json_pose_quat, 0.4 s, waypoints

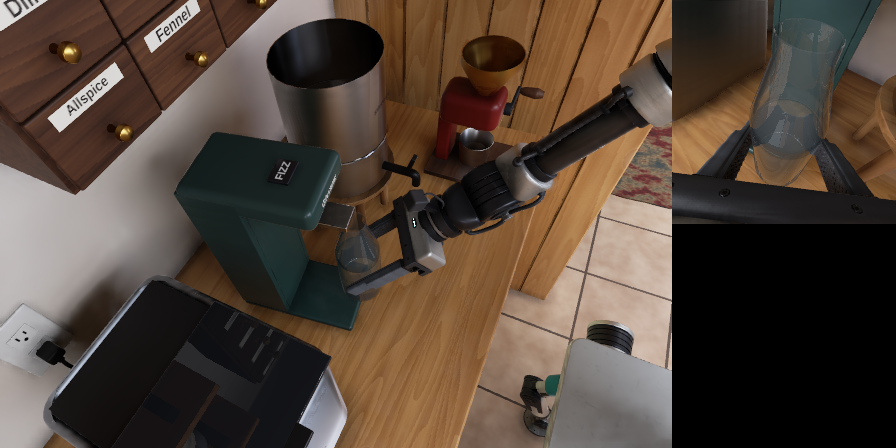R 687 -4 89, 67 41 -62, 52 -85 0, 75. Camera 467 317 759, 35 -47 -81, -88 -46 -12
{"arm": {"position": [0.687, -0.004, 0.089], "rotation": [0.117, -0.865, -0.243, -0.423], "gripper": 0.075}}

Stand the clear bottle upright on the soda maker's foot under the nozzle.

{"arm": {"position": [0.730, 0.028, 0.090], "rotation": [0.116, -0.865, -0.242, -0.424], "gripper": 0.065}}
